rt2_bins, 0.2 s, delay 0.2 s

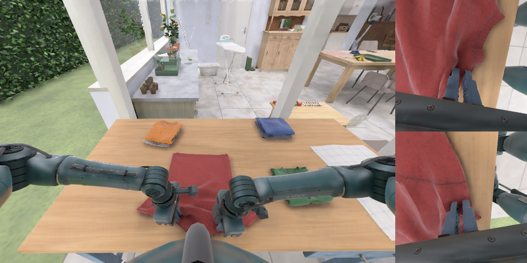R 294 -73 844, -1 18 -98, -100 -10 0, 8. L 319 70 846, -2 -18 -98, -99 13 0, 9. Base. Head 0 39. Camera 115 0 1384, 78 0 -63, 0 -100 0

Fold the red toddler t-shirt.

0 128 128 127 128 128 128 234 128 128 127 128 128 128 241 128 128 128 128 128
